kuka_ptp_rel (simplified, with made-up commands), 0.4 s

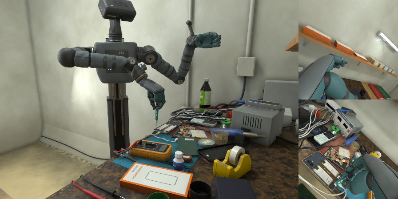R joints 88 8 -97 104 60 -53 50, 353 158 119, -3 5 -100, 54 84 3, 2, tips 14 37 124, 24 55 126, 6 53 125, -10 42 60, -22 41 54. L joints -28 48 87 131 88 -64 70, 322 388 411, 79 -56 -24, -61 -76 -23, 96, tips 15 12 123, 21 -106 124, 4 -106 125, -13 -107 122, -28 -104 102. Torso joints 687. Camera 1174 -46 342, -96 20 -22, 20 98 -1

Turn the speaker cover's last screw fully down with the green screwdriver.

R: PTP_REL {A1 -1.96, A2 -7.42, A3 1.41, A4 2.42, A5 -11.93, A6 -23.72, A7 33.14}
R: GRIP(0.0)
